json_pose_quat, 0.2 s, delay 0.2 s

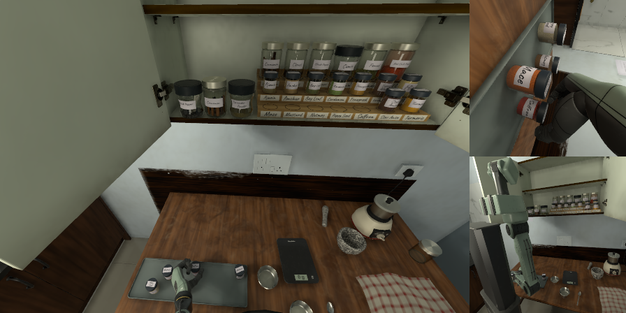R 332 346 74, 86 -7 -50, 8 100 0, 40, tips 19 16 149, 19 97 150, 8 53 89, -13 49 79. Base. Head 24 38. Camera 109 35 1004, 72 32 -62, 40 -92 0
{"arm": {"position": [0.332, 0.346, 0.074], "rotation": [0.499, 0.037, 0.866, -0.020], "gripper": 0.040, "thumb": [0.019, 0.016, 0.149], "index": [0.019, 0.097, 0.150], "middle": [0.008, 0.053, 0.089], "ring": [-0.013, 0.049, 0.079]}, "base": [0.000, 0.000, 0.000], "head": [0.415, 0.664]}

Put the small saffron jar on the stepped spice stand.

{"arm": {"position": [0.332, 0.346, 0.066], "rotation": [0.498, 0.036, 0.866, -0.020], "thumb": [0.019, 0.015, 0.149], "index": [0.019, 0.096, 0.150], "middle": [0.008, 0.052, 0.089]}}
